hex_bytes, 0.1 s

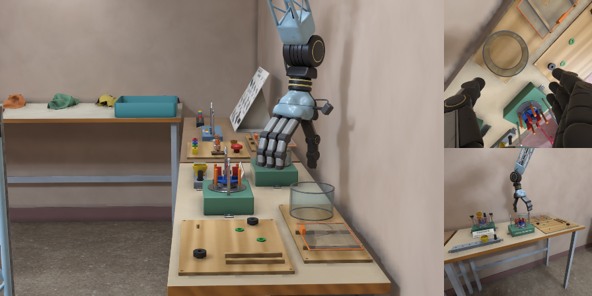R 180 348 1560, -10 99 -13, -73 -16 -66, 133, tips 0 -81 177, 30 76 178, 0 76 179, -30 77 179. Camera 484, 0 20 98, 100 0 0

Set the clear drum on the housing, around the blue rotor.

89B7C885C86A7DA7F61FD8007E87FE80080080080081380180081680B
